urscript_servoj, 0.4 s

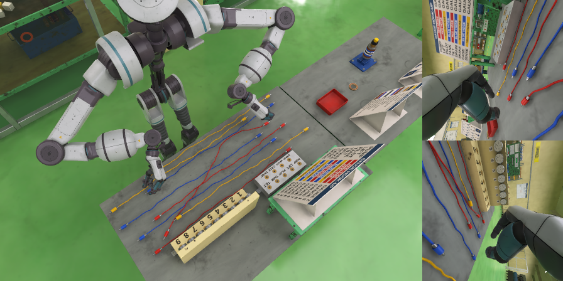R joints 23 66 -52 142 -12 -104 41, 422 -389 153, 8 -75 -66, 100 5 6, 13, tips 21 34 153, 23 81 155, 9 54 93. L joints 73 69 -107 137 0 -98 62, 454 383 126, 11 70 -71, -99 8 -6, 16, tips 22 -31 153, 23 -81 154, 9 -54 93. Torso joints 562. Base. Camera 1021 -468 1580, -38 30 -88, 62 78 0
servoj([0.3996, 1.1482, -0.9073, 2.4703, -0.2017, -1.8129, 0.7072]) # right
rq_move(226) # right
set_thumb([0.021, 0.034, 0.153]) # right
set_index([0.023, 0.081, 0.155]) # right
set_middle([0.009, 0.054, 0.093]) # right
servoj([1.2715, 1.1983, -1.8638, 2.3920, -0.0035, -1.7167, 1.0894]) # left
rq_move(222) # left
set_thumb([0.022, -0.031, 0.153]) # left
set_index([0.023, -0.081, 0.154]) # left
set_middle([0.009, -0.054, 0.093]) # left
set_torso([0.562])
set_base([0.000, 0.000, 0.0000])

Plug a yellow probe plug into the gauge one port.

servoj([0.2723, 1.0256, -1.0653, 2.4605, -0.5050, -1.9737, 0.7349]) # right
rq_move(225) # right
set_thumb([0.022, 0.034, 0.154]) # right
set_index([0.023, 0.082, 0.155]) # right
set_middle([0.009, 0.055, 0.093]) # right
servoj([1.2072, 1.1009, -1.9125, 2.3098, -0.1185, -1.8243, 1.0790]) # left
rq_move(249) # left
set_thumb([0.022, -0.038, 0.152]) # left
set_index([0.024, -0.076, 0.153]) # left
set_middle([0.009, -0.054, 0.091]) # left
